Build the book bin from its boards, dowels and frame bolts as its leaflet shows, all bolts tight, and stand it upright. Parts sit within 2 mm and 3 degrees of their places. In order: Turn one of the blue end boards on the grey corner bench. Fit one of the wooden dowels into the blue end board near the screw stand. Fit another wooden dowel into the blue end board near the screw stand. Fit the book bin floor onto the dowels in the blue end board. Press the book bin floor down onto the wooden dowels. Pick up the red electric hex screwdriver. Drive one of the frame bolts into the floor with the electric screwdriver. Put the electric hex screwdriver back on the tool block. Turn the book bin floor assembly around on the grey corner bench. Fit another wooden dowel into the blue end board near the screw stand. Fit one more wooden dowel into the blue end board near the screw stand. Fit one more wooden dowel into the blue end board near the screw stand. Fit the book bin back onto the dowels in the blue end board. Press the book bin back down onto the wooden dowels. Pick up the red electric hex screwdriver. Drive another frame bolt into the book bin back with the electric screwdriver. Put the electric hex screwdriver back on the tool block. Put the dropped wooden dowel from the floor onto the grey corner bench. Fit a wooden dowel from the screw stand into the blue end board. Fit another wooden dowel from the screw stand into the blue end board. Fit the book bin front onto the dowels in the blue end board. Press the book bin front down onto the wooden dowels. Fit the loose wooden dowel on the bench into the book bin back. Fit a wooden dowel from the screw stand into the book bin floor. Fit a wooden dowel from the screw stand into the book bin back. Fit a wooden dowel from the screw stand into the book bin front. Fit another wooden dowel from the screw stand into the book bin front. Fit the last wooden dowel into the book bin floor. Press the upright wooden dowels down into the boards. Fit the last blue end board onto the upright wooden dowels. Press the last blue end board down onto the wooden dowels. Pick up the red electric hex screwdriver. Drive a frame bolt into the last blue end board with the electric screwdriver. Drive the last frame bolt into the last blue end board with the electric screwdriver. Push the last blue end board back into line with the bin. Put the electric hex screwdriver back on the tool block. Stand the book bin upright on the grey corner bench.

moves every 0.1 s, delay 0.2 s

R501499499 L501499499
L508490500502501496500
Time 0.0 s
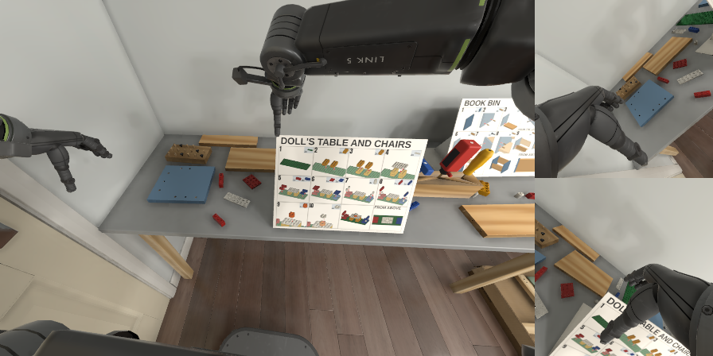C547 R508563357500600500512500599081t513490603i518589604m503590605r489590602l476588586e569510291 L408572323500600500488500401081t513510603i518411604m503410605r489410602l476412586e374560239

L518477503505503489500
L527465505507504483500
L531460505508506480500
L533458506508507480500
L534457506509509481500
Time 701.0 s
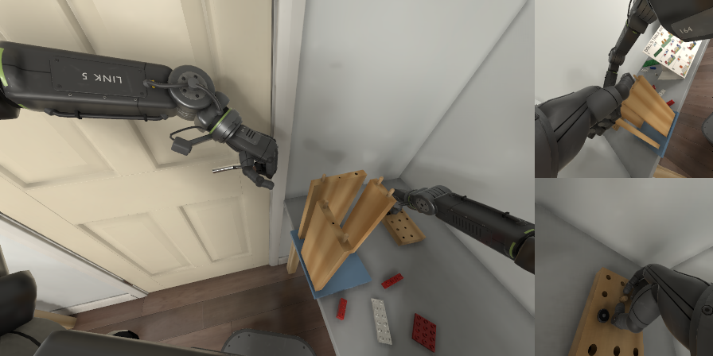C547 R616653356500600500512500599009t515524590i515555592m505536562r492534555l482533550e618575266 L500574317519598494406520528000t561428558i517465553m504466553r492469549l482469546e406519295

Ri501494500
Rt500501500
Rt500501500i501494500
Rt500503500i500499499
Rt500500499i500498499
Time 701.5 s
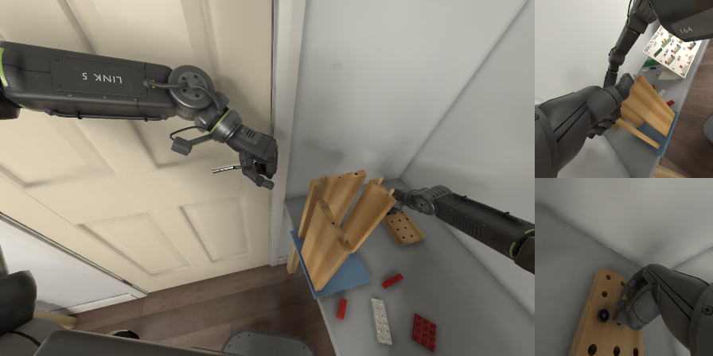C547 R616653356500600500512500599001t515528591i516547592m505536562r492534555l482533550e618575266 L500574317519598494406520528000t561428558i517465553m504466553r492469549l482469546e406519295

Rt500503498i500496497m500500499r500500499l500500499
Rt501506497i501493496m500500497r500500498l500500498
Rt501507497i501492496l501500498
R499499499t501507497i502492496m500500497r500500497l501500498
Rm500500497l501501498
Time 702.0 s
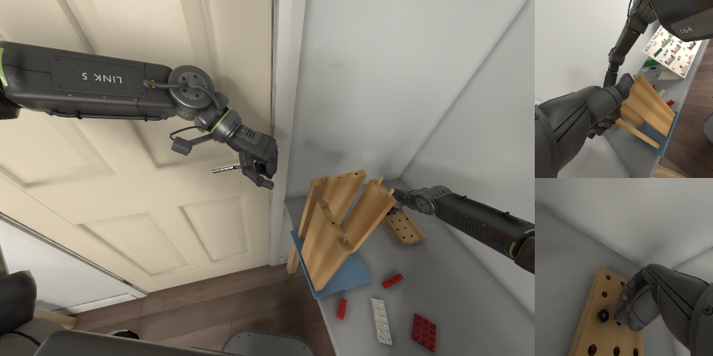C547 R616653356500600500512500599000t515529590i516546592m505536561r492534554l482533549e618575266 L500574317519598494406520528000t561428558i517465553m504466553r492469549l482469546e406519295

Rt500505498i501494497r500500498
Rt500503499i499495498m500500497r500500498l500500498
Rt501503499i499495497r500500498l500500498
Rm500500498r500500498
Rm500501498
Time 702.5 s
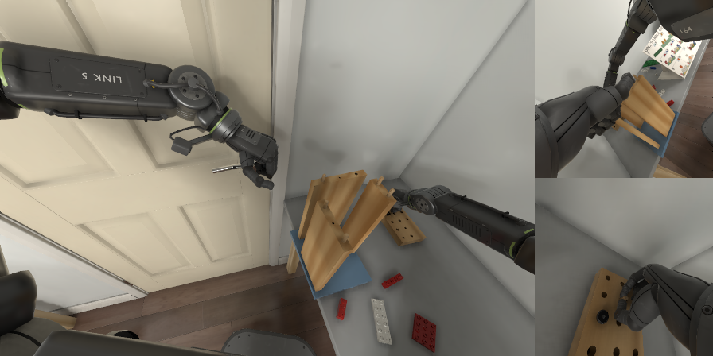C547 R616653356500600500512500599000t514530590i517545592m505536557r492534551l483533546e618575266 L500574317519598494406520528000t561428558i517465553m504466553r492469549l482469546e406519295

R499497499
R499495499
R499493499i500496497r499501499l500501499
R499491499
R499490499
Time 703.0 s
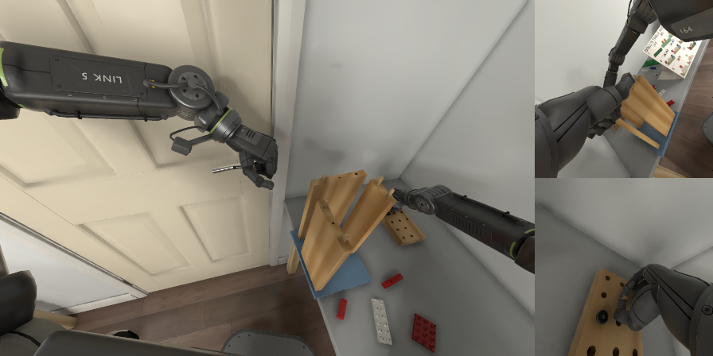C547 R616653356500600500512500599000t515529590i516545592m505537554r492533549l482533545e618575266 L500574317519598494406520528000t561428558i517465553m504466553r492469549l482469546e406519295

R499489499
R500488499
R499486499500499500500
R499484499
R499483499
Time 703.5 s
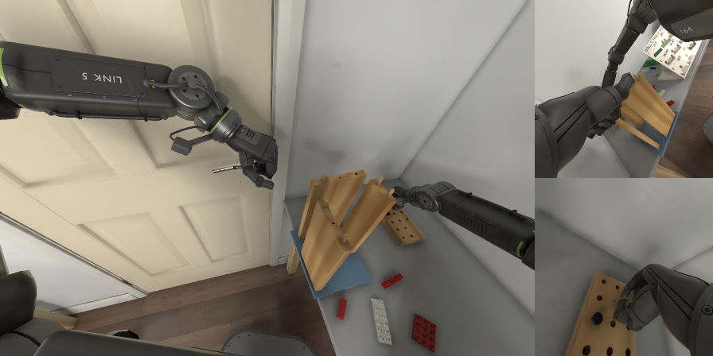C547 R616649356500600500512500599000t515529590i516546592m505537554r491534548l482534544e619573265 L500574317519598494406520528000t561428558i517465553m504466553r492469549l482469546e406519295

R499487499
hold
hold
hold
Rt500504498i501495497r500501499
